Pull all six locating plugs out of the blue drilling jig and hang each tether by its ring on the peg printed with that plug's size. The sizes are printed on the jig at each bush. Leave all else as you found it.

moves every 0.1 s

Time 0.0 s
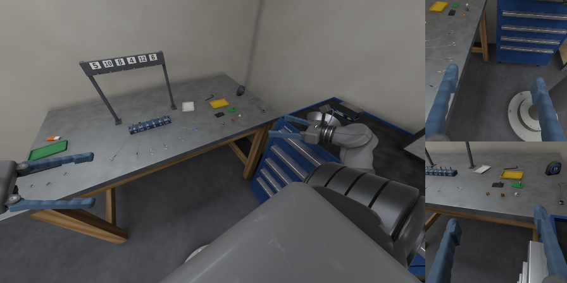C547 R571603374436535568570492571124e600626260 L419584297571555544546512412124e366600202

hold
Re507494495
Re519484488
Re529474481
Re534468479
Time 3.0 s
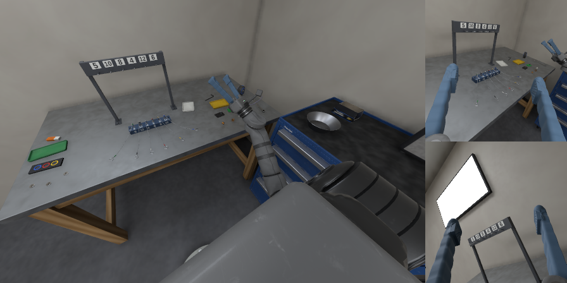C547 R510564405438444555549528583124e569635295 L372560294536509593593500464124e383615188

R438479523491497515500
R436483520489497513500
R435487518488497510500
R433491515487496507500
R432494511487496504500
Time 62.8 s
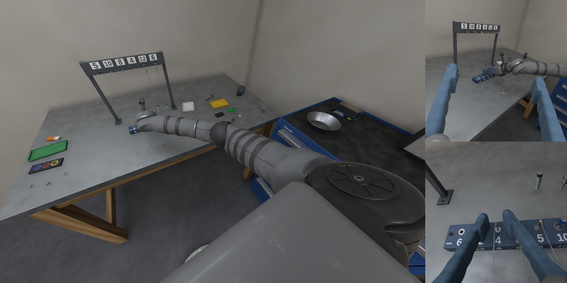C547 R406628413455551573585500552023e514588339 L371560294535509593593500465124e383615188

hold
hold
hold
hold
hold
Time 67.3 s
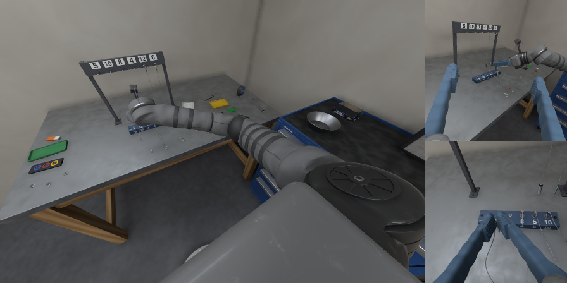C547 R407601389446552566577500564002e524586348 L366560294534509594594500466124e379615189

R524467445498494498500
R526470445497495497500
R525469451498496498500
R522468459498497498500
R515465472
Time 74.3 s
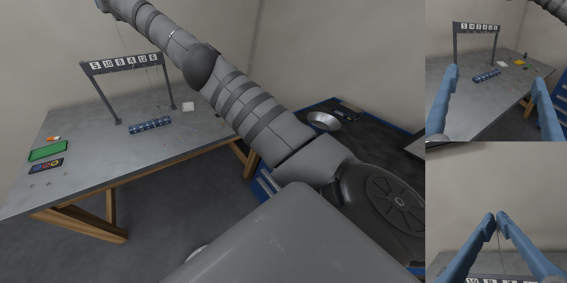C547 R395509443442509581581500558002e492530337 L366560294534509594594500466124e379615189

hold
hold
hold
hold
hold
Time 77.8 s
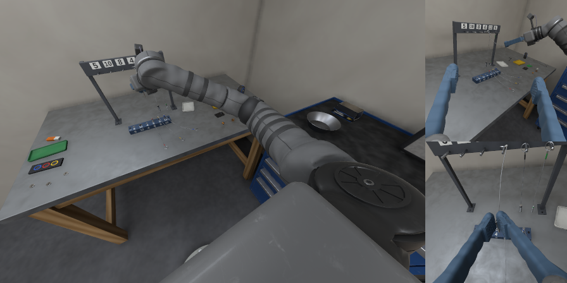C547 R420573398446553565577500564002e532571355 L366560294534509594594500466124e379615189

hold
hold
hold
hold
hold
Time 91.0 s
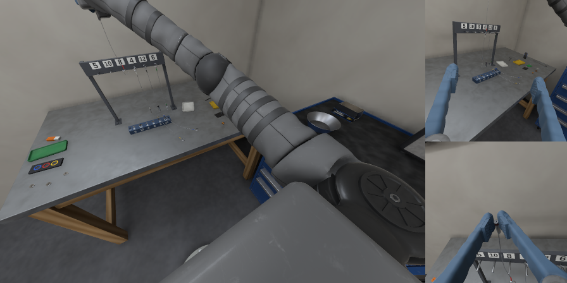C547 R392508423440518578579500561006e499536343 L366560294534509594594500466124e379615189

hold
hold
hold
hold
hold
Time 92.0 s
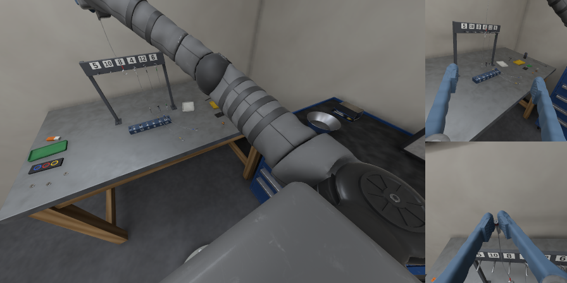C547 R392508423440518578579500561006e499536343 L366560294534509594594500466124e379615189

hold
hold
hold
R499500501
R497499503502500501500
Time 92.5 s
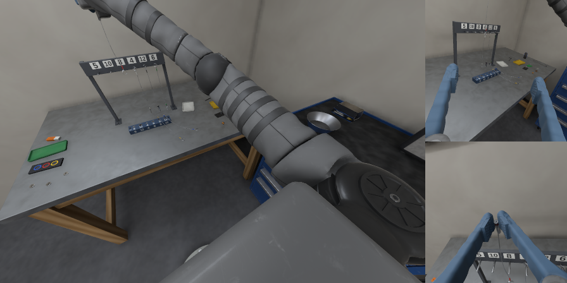C547 R392508424440517578579500561006e499536343 L366560294534509594594500466124e379615189

R493499507504499503500
R488499514507498506500
R484500521510496508500
R482501526512495510500
R482501527512494510500
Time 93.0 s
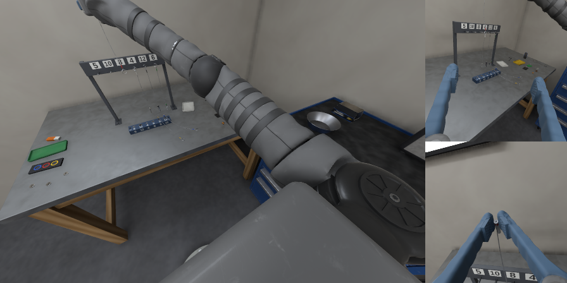C547 R386508431436503577577500564006e495537341 L366560295534509594594500466124e379615189

R488501523511495509500
R494500517508497507500
R499499510
hold
hold
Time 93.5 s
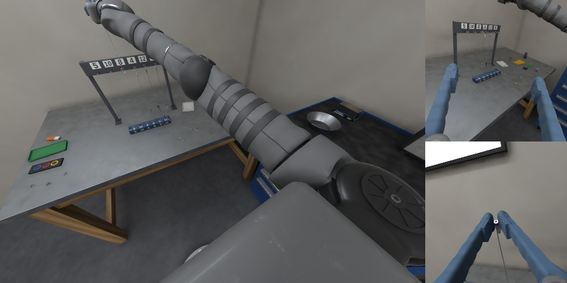C547 R391508436434491575575500566006e495536335 L371560294535509593594500465124e383615188

hold
hold
hold
hold
hold
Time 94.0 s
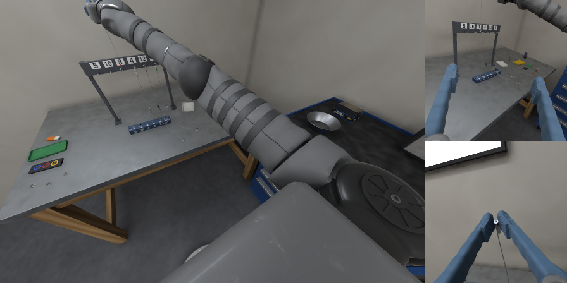C547 R384508437433491574574500567006e489536337 L366560295534509594594500466124e379615189

hold
hold
hold
hold
hold
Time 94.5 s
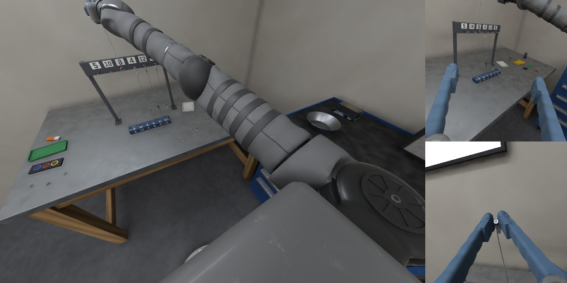C547 R384508437433491574574500567006e489536337 L366560295534509594594500466124e379615189

hold
hold
hold
hold
hold
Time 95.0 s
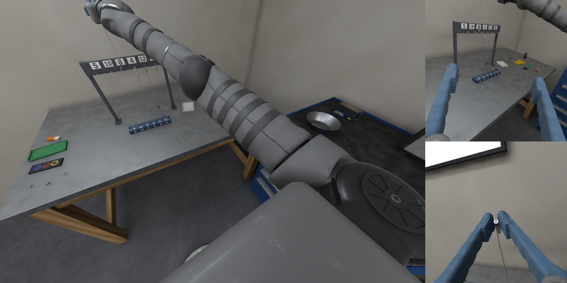C547 R384508437433491574574500567006e489536337 L366560295534509594594500466124e379615189

hold
hold
hold
hold
hold
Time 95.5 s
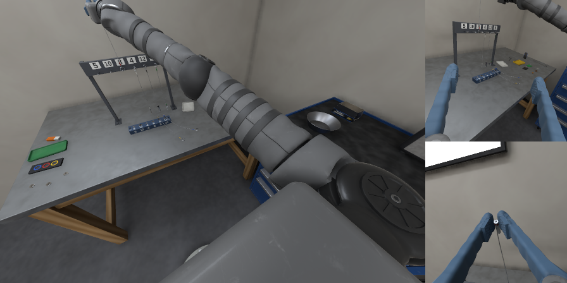C547 R384508437433491574574500567006e489536337 L366560295534509594594500466124e379615189

R504502497497499496500
R509505492493498493500
R515507487488497488500
R518509483485496485500
R519510480484495484500
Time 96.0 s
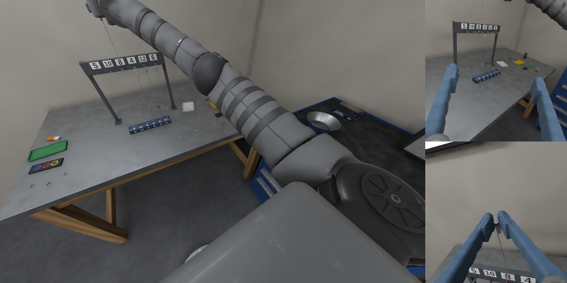C547 R389510433432510572573500569006e497536342 L366560294534509594594500466124e379615189

R520511477483494483500
R522514475483494483500
R523517471484493483500
R526523464486492484500
R527530459487491486500
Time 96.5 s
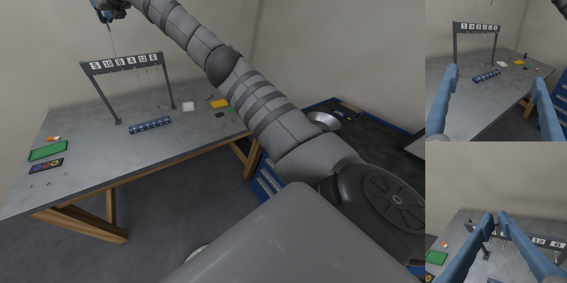C547 R405518420432540561567499575006e511533344 L371560294535509593593500464124e383615188

R526538456490492489500
R523544456492494492500
R517550458495498494500
R512554461496502496500
R506558466497505497500
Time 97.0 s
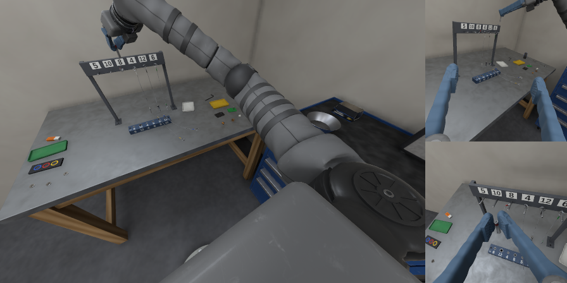C547 R406536403433551554562499578006e519546354 L366560294534509594594500466124e379615189

R503561472498508498500
R501564479498510499500
R500566485499512500500
R499567492499513500500
R497567498500513500500
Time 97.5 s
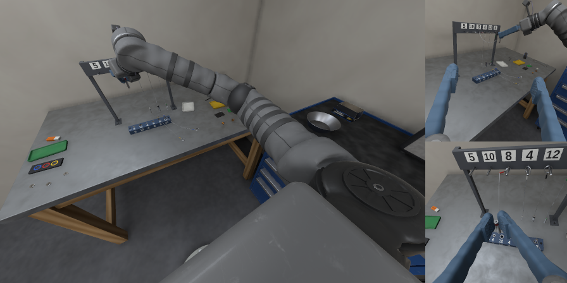C547 R407563396443553562574500568006e522560354 L366560295534509594594500466124e379615189

R494566506500514500500
R492565513500515500500
R489562520500515500500
R487559526501513500500
R484555532501511500500
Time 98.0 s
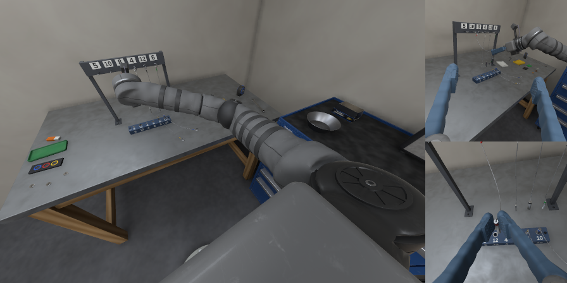C547 R409590402457553573586500551006e520571347 L371560294535509593594500465124e383615188

R482552536501508501500
R480546538501505501500
R481540538
R484531531502501501500
R489521523
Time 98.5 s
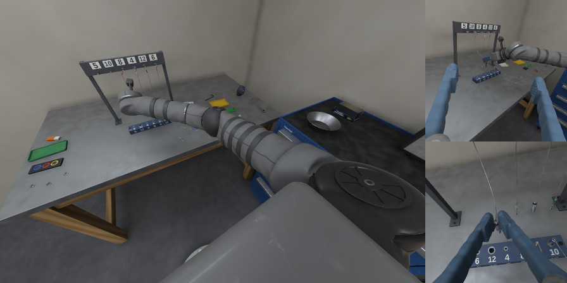C547 R402607417462552576590500545006e507574340 L371560294535509593594500465124e383615188

R493511513
hold
hold
hold
R500500500
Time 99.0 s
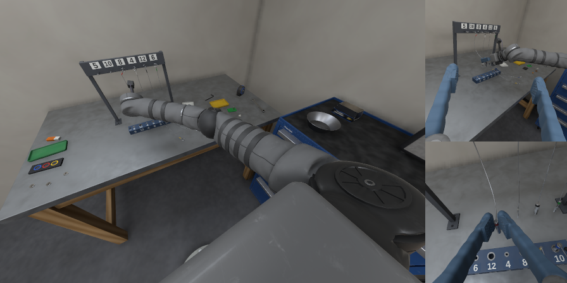C547 R394609420461551576589500546006e498574341 L366560294534509594594500466124e379615189

hold
hold
hold
hold
hold
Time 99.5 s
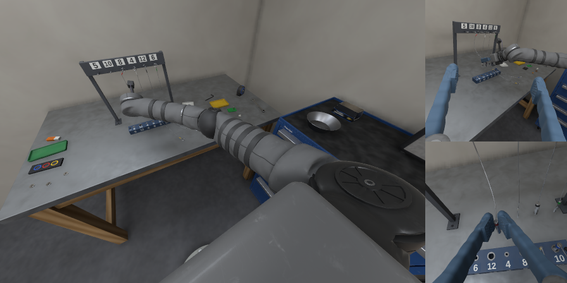C547 R394609420461551576589500546006e498574341 L366560294534509594594500466124e379615189

hold
hold
hold
hold
hold
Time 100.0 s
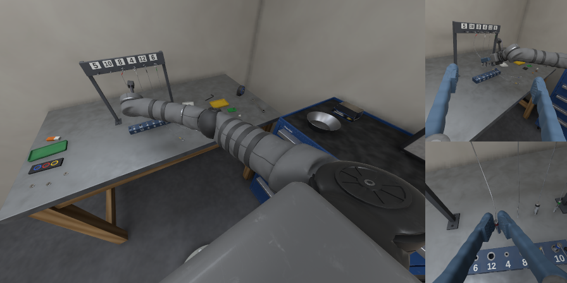C547 R394609420461551576589500546006e498574341 L366560294534509594594500466124e379615189

hold
hold
hold
hold
hold
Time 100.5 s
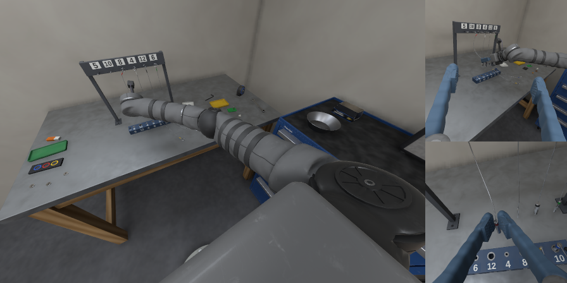C547 R394609420461551576589500546006e498574341 L366560294534509594594500466124e379615189

hold
hold
R498507505501498501500
R495516510503495502500
R491528517505491503500
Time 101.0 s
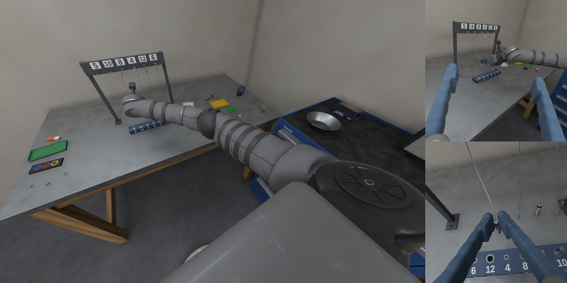C547 R400612421459550576588500547006e503574338 L371560294535509593594500465124e383615188

R488535520507489504500
R489533519507489504500
R491526515505491504500
R495516509503494502500
hold
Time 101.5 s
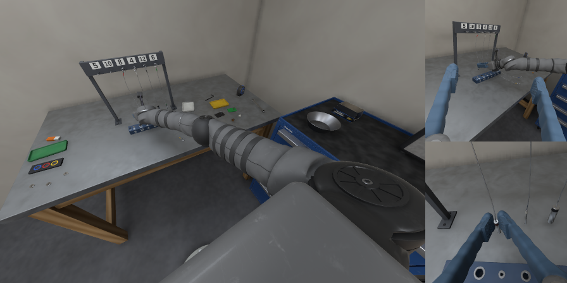C547 R389623429447542573581500559006e492578336 L366560295534509594594500466124e379615189

hold
hold
hold
hold
hold
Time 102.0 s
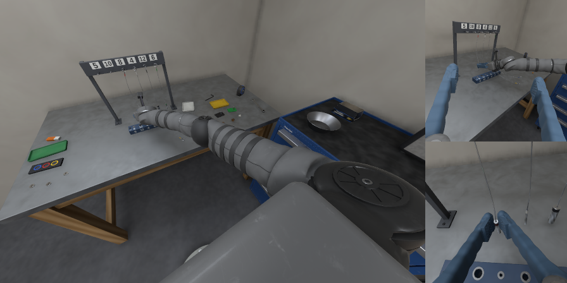C547 R389624429446542573581500559006e492578335 L366560295534509594594500466124e379615189

hold
hold
R500500500500500500520
hold
hold
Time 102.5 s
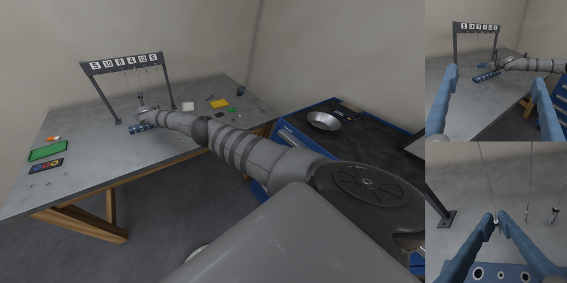C547 R389624429446542573581500559007e492578335 L366560294534509594594500466124e379615189

hold
hold
hold
R500500499
R505497494
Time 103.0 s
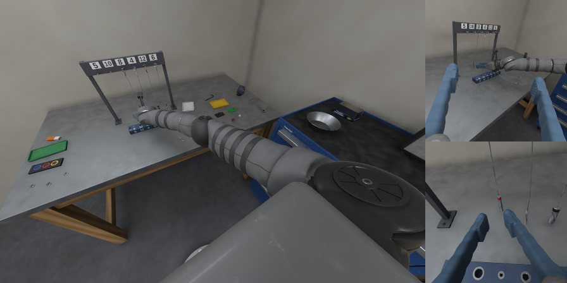C547 R389624428446542573581500559026e492578335 L366560294534509594594500466124e379615189

R511494486
R522490478500499500500
R532487473499498500497
R545489482498495499500e571503532
R556492497496493497500
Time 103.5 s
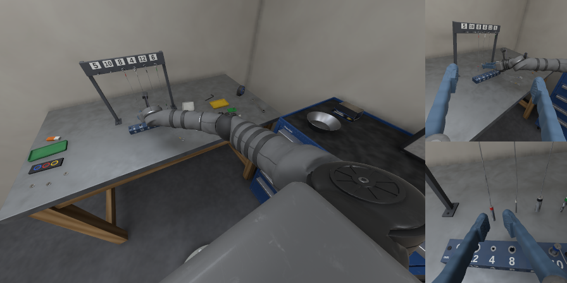C547 R408620419446543572580500560023e518582343 L371560294535509593593500464124e383615188

R562497511494490495500
R562501517494489495500
R549509515495491496500
R533520511496494497500
R516525505
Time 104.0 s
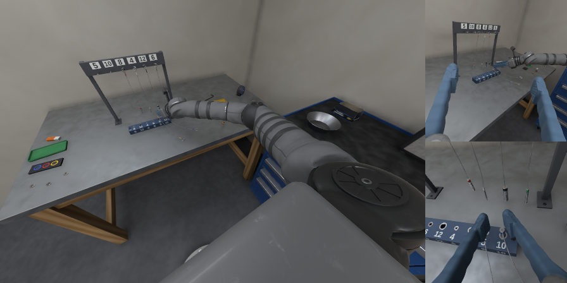C547 R421623426440551562571500570023e536577354 L366560294534509594594500466124e379615189

R507525503
R503517501
hold
R500503500
hold
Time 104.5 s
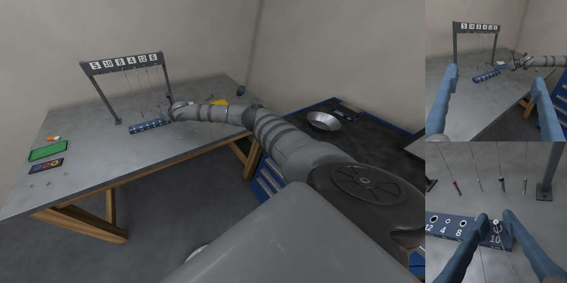C547 R423628426440551561571500571023e537579353 L366560295534509594594500466124e379615189

hold
hold
hold
hold
hold
